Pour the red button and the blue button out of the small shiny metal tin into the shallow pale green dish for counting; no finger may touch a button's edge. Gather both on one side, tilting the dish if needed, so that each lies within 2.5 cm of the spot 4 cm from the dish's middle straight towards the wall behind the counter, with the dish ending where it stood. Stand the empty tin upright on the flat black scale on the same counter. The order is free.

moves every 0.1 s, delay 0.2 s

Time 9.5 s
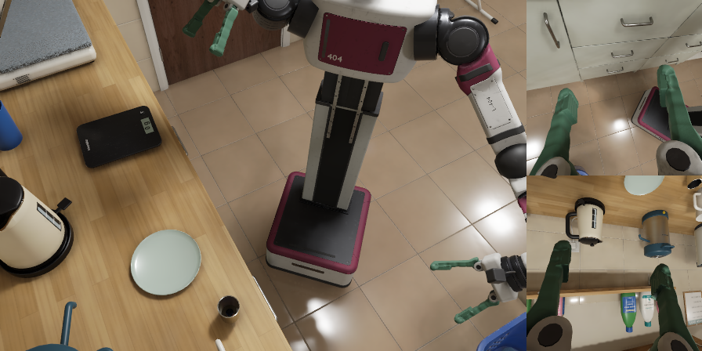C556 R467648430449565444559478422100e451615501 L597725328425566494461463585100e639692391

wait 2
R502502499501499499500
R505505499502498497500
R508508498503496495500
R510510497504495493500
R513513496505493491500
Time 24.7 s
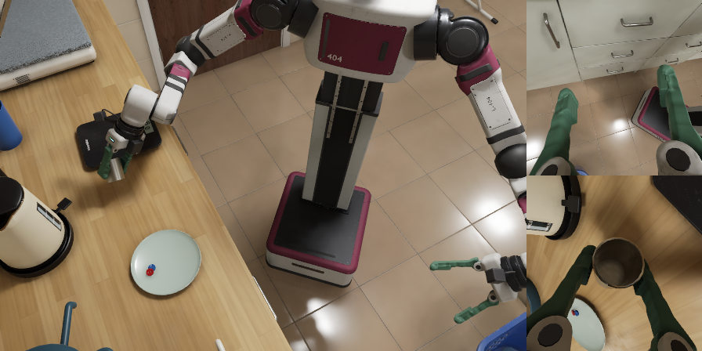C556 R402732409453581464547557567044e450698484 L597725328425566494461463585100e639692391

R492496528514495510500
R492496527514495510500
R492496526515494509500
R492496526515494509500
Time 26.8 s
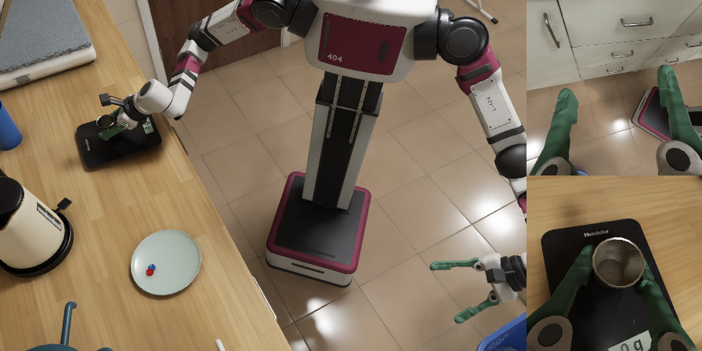C556 R388738449424565504505500600044e457700501 L597725328425566494461463585100e639692391

R500503500
hold
hold
hold
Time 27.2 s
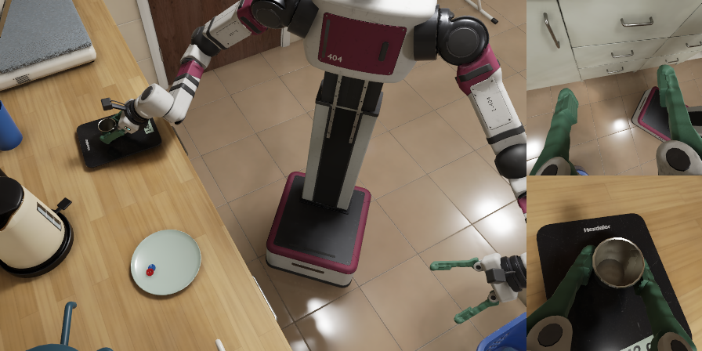C556 R388741448423564504505500600044e459702500 L597725328425566494461463585100e639692391

R500501500500500500520
hold
hold
hold
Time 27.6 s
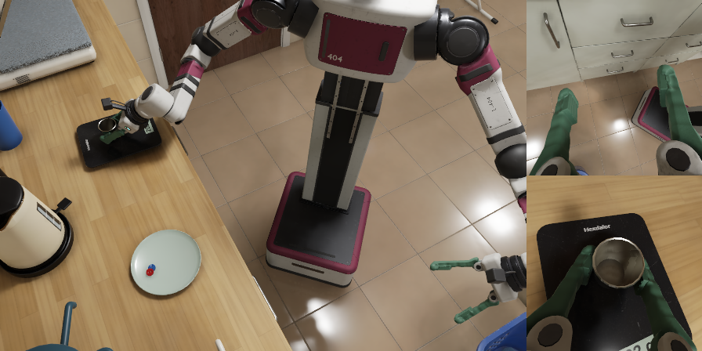C556 R388741448423564504505500600044e459702500 L597725328425566494461463585100e639692391

hold
hold
hold
hold
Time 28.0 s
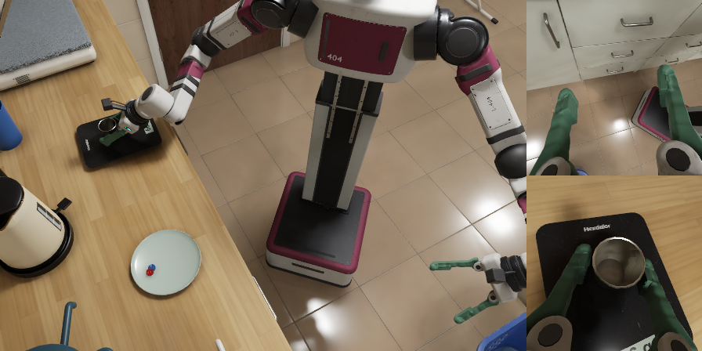C556 R388741448423564504505500600061e459702500 L597725328425566494461463585100e639692391

R505496500500500500521
R512489500
R520482499
R526476498
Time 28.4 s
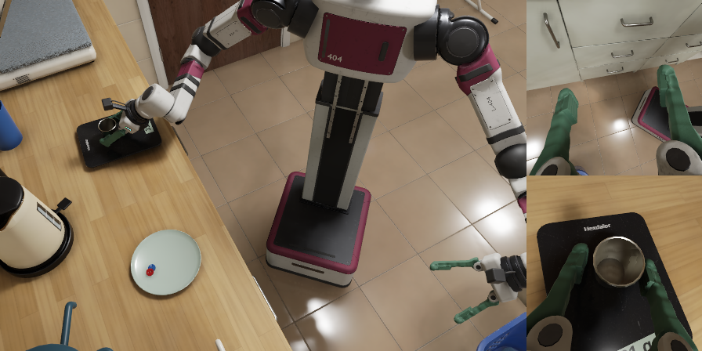C556 R389740448423564503505500600064e459702500 L597725328425566494461463585100e639692391

R529472498
R529471499
R526474499
R520479499
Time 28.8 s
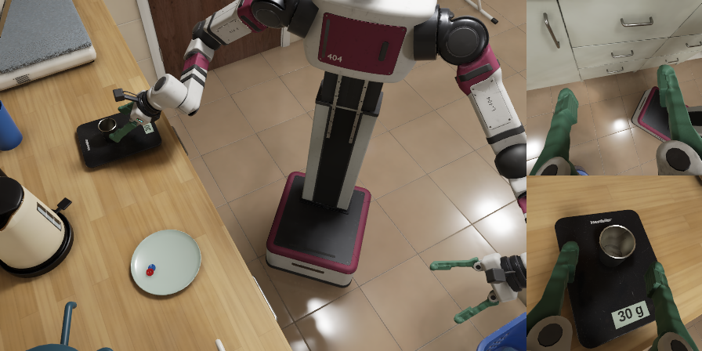C556 R400730448423564503504500600085e459700504 L597725328425566494461463585100e639692391

R513486499
R505493499
R501498500
hold
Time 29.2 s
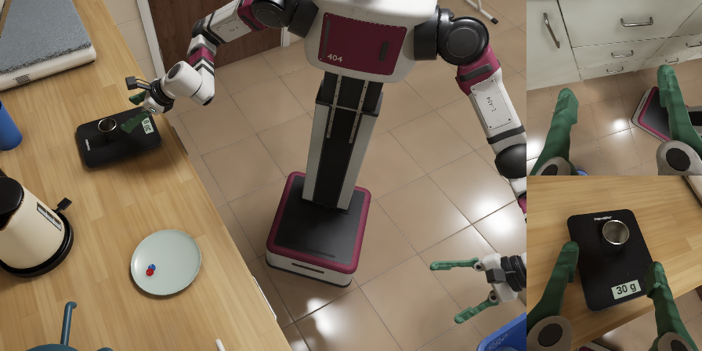C556 R409721448423564503504500600085e459699504 L597725328425566494461463585100e639692391

hold
hold
hold
hold
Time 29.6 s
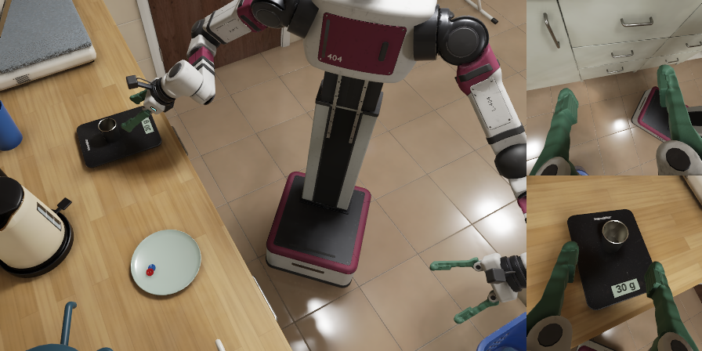C556 R410720448423564504505500600085e459699504 L597725328425566494461463585100e639692391

hold
hold
hold
hold
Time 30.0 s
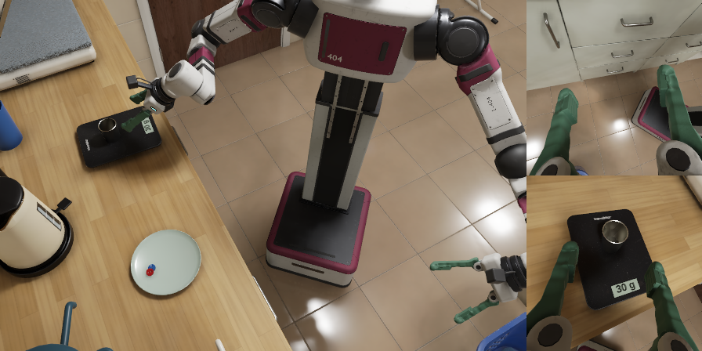C556 R410720448423564504505500600085e459699504 L597725328425566494461463585100e639692391

done
